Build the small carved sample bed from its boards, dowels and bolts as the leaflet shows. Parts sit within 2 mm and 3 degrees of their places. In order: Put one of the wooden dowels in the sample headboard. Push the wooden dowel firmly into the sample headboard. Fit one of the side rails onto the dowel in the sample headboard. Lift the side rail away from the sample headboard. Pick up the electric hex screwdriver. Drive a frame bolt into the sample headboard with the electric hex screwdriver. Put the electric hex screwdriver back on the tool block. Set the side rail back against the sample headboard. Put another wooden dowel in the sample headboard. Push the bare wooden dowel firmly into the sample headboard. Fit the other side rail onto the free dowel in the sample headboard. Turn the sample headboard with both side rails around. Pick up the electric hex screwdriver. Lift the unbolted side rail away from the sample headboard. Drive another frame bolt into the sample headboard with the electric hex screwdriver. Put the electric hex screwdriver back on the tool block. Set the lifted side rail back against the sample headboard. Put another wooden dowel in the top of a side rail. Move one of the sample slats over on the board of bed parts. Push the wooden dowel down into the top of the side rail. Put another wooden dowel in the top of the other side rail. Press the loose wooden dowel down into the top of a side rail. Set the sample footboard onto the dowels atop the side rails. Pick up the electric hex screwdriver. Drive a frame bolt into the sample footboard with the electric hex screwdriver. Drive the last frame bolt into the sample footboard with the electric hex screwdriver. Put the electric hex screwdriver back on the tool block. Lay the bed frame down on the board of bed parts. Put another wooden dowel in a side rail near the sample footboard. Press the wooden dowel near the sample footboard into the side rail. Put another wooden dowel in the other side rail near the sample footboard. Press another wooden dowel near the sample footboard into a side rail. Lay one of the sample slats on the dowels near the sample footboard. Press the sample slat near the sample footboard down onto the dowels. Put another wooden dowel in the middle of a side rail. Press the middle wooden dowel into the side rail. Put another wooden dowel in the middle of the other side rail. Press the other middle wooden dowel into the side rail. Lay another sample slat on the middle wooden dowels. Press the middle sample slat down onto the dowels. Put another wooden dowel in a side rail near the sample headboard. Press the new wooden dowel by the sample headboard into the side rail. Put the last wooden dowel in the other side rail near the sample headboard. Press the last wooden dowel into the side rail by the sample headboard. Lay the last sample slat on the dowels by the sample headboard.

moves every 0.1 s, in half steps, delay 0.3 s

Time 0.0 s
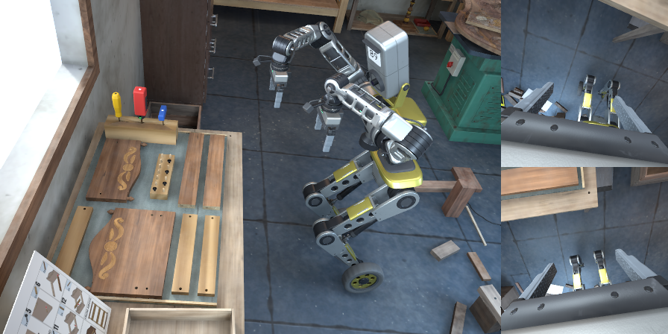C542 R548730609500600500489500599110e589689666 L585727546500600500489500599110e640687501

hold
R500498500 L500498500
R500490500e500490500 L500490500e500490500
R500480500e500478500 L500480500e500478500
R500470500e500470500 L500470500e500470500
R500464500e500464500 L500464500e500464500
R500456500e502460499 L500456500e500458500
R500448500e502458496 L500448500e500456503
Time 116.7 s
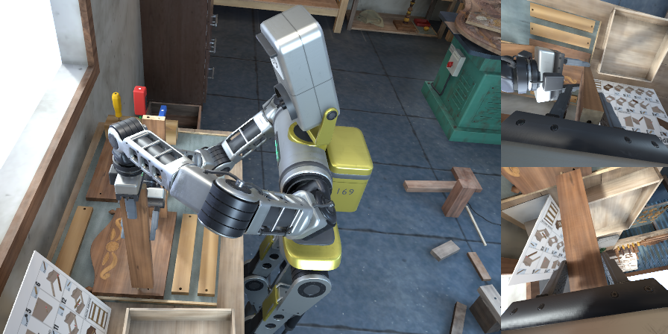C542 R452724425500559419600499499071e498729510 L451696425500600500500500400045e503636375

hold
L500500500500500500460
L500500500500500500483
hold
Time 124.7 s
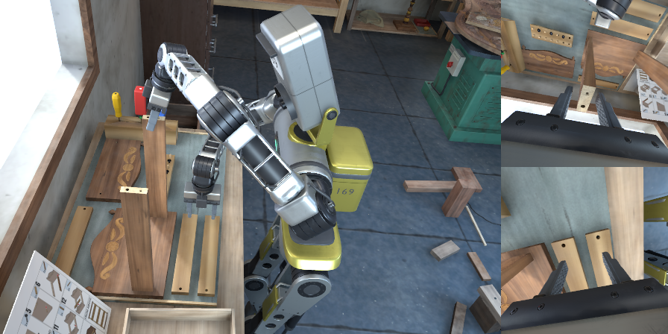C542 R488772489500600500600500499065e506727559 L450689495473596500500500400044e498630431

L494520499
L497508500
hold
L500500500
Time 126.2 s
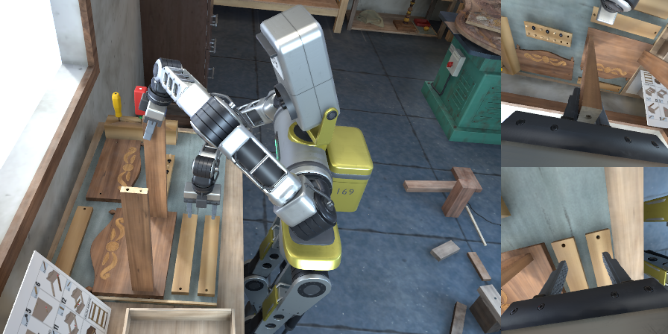C542 R488774489500600500600500499065e506727559 L447697495472596500500500400018e495633431

R497538500
R499530498
R500526500
R500530500
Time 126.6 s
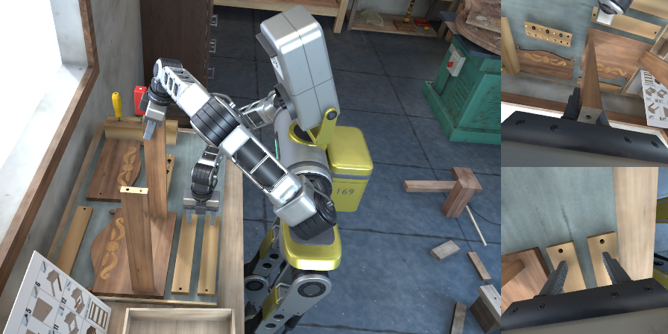C542 R488781489500600500600500500065e508729559 L448697495472596500500500400018e495633431

hold
R500530503
R500530513
R501530530
R501530558
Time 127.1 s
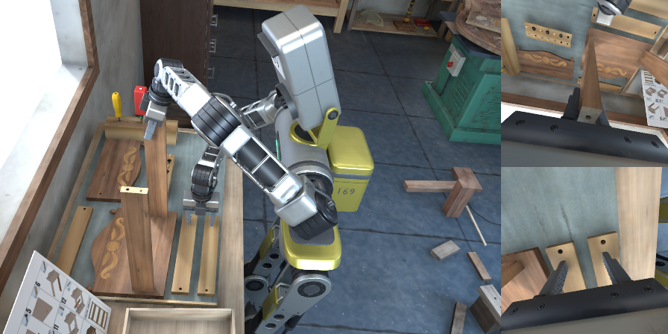C542 R488781489500600500600500500065e508729559 L448697495472596500499500400018e495633431

R502530583 L494500499
R504530592
R505532602
R504532607
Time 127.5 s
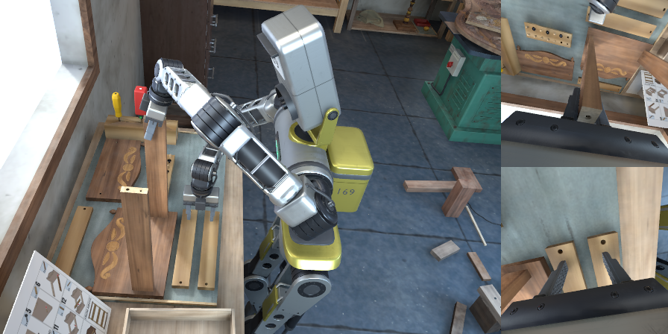C542 R487781501500600499600500500065e511725567 L448697495472596500499500400018e495633431

R505532609
R505532609
R505532612
R505532612
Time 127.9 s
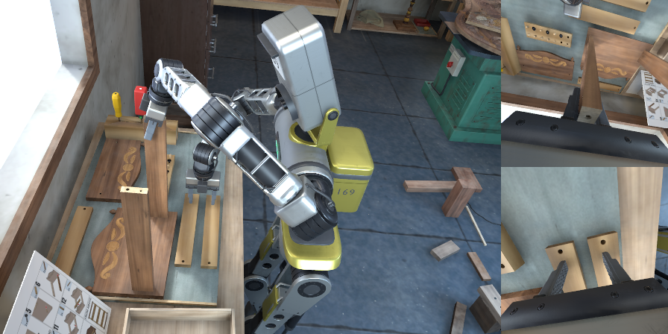C542 R487781518500600499600500500065e521715582 L448697495472596500499500400018e495633432

R505532612
R506532610
R506532610
R507530607
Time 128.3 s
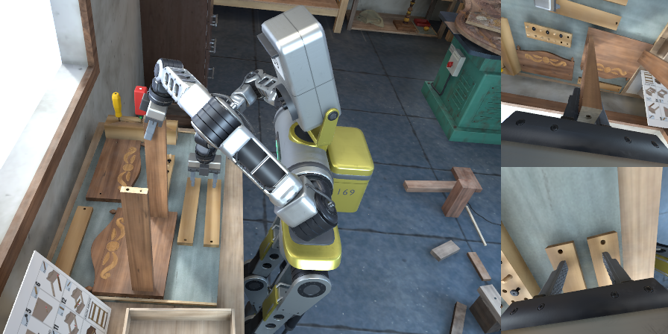C542 R487781539500600499600500500065e531702592 L448696495472596500499500400018e495633432

R506530610
R507530605
R508530606
R507530607
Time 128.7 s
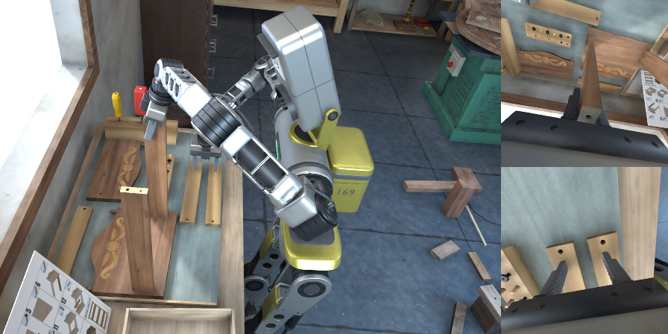C542 R487781561500600499600500500065e539691597 L448696495472596500499500400018e495633432

R507530605
R508530596
R508530583
R507530563
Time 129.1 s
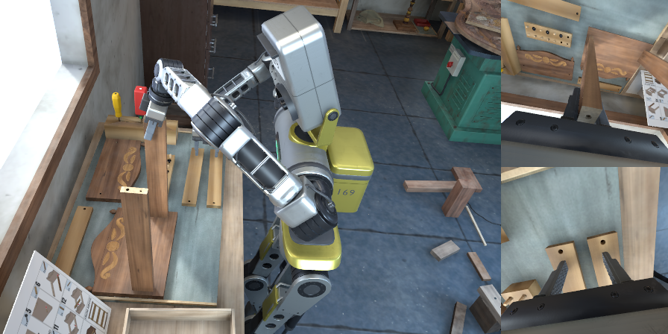C542 R487781585500600500600500500065e543684598 L448696495472596500499500400018e495633432

R507530541
R506530521
R506530511
hold
